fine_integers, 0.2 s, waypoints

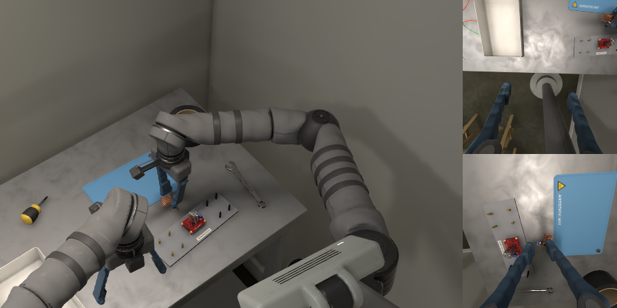R 564 -275 69, 0 0 -100, 99 -16 0, 25. L 415 26 231, 0 0 -100, -35 -94 0, 124. Camera -104 492 1542, 34 -52 -79, -79 -61 6
56370,-27509,6850,-23892,-20377,-2,2508,41525,2640,23116,30892,-5653,4,12400

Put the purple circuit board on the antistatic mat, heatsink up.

57592,-27018,6350,-25009,-18990,-3,3308,41522,2636,23113,30891,-5653,3,12400
